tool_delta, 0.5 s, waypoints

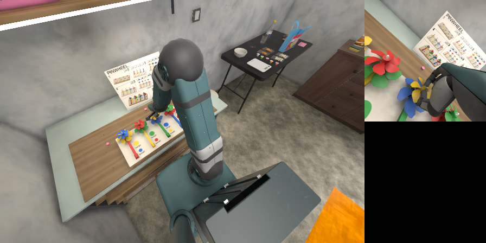R -186 669 488, 0 100 0, -57 0 82, 4, tips 17 33 106, 18 59 108, 6 45 63. Base. Camera 752, 0 84 55, 100 0 0

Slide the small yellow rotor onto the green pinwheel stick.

R500501500500500500508t500495501i500506500m500500500 B500500500
